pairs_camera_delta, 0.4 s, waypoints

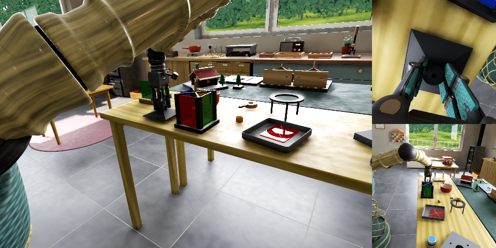R -104 -83 953, 7 92 38, -54 36 -76, 34. Camera 334, -7 -92 -38

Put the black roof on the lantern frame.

position x=-7 y=-93 z=-38 rotation rx=+0.3 ry=+1.0 rz=+0.5 grip=-34
